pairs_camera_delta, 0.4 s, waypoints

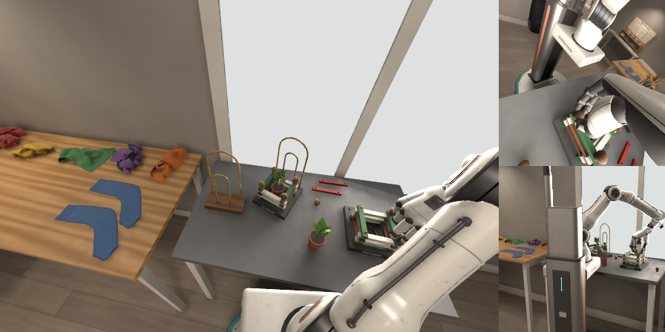R 535 240 678, -1 72 70, -94 24 -26, 16, tips 17 50 176, 35 86 178, 9 90 178, -13 58 82, -31 58 74. Base. Camera 792, 0 -71 -70

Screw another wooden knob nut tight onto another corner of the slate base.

position x=-1 y=-1 z=+0 rotation rx=+0.2 ry=+0.0 rz=+0.0 grip=+6 thumb thumb_x=-1 thumb_y=-3 thumb_z=+0 index index_x=+0 index_y=+4 index_z=+0 middle middle_x=+0 middle_y=+5 middle_z=+0 ring ring_x=+0 ring_y=+0 ring_z=+1 little little_x=+0 little_y=+0 little_z=+1 | base forward=+0 left=+0 turn_left=+0.0
